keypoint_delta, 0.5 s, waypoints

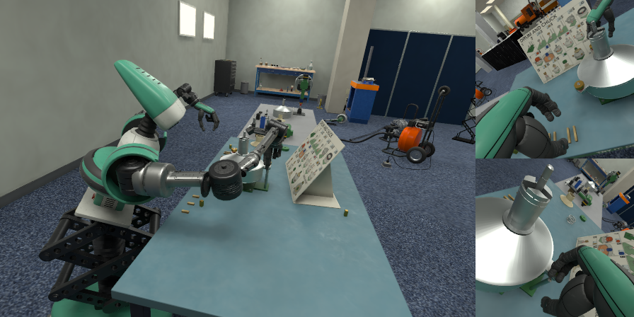R 166 462 1116, 1 100 1, 9 -1 100, 30, tips 15 21 125, 23 67 124, 5 66 123, -10 41 66, -21 39 60. L -113 397 1373, 14 98 -10, -99 14 -3, 36, tips 15 -21 124, 23 -72 125, 6 -72 125, -10 -40 66, -21 -39 60. Base. Camera 598, 3 37 93, 100 -8 0

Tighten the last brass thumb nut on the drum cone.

R489501527499500493499500507t499500500i500504501m502511504r500500500l500500500 L499500501506500499497501499t500500500i500500500m500499500r500500500l500500499 B500500500
